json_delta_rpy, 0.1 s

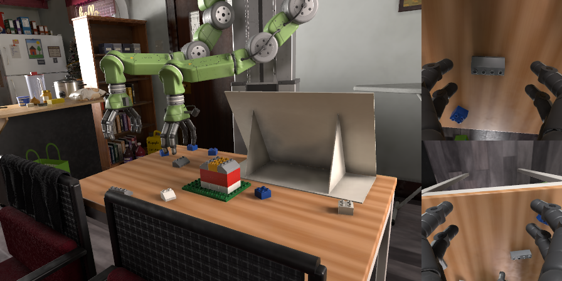R 322 -433 119, 1 0 -100, -97 25 -1, 100, tips 19 -58 146, 18 58 146, -18 57 147, -18 -57 147. L 297 -204 74, 0 1 -100, 100 -10 0, 100, tips 18 58 147, 18 -58 146, -18 -57 147, -18 57 147. Base. Camera 1180 341 358, -87 -42 -25, -42 91 -6

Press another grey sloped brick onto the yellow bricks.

{"right": {"position": {"x": -0.7, "y": -0.6, "z": 0.4}, "rotation": {"roll": -0.2, "pitch": -0.2, "yaw": -0.5}, "grip": 0.79}, "left": {"position": {"x": -2.0, "y": -5.5, "z": -6.1}}}
